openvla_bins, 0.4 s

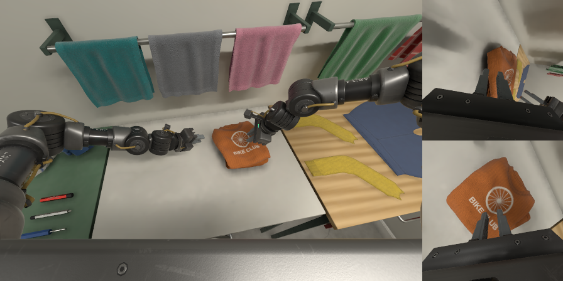R 166 -15 701, -28 29 91, 16 -92 35, 20. L -51 -8 757, 64 -7 76, 60 -57 -56, 18. Base. Head 0 54. Camera 1560, 0 -58 -81

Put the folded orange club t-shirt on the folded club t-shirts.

135 130 127 128 131 132 46 143 130 127 128 132 133 43 131 128 132 128 128
